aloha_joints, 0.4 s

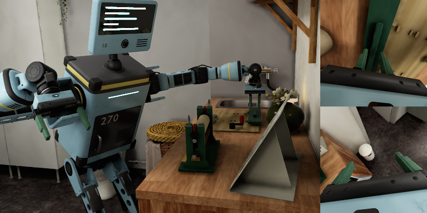R joints 144 91 -89 126 -102 79 41, 463 -442 1140, 70 -6 -71, -8 -100 0, 110. L joints 127 84 -97 53 -91 95 -92, 376 759 970, 0 -1 -100, -88 -48 0, 32. Torso joints 414. Base. Camera 1274 -861 1381, -70 68 -21, 70 71 -6
[2.218, 1.462, -1.685, 0.933, -1.596, 1.650, -1.598, 0.29, 2.507, 1.582, -1.548, 2.205, -1.776, 1.385, 0.707, 1.00, 0.414, 0.000, 0.000, 0.000]

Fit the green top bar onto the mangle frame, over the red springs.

[2.129, 1.467, -1.711, 0.936, -1.533, 1.553, -1.599, 0.29, 2.506, 1.582, -1.548, 2.205, -1.777, 1.384, 0.707, 1.00, 0.414, 0.000, 0.000, 0.000]
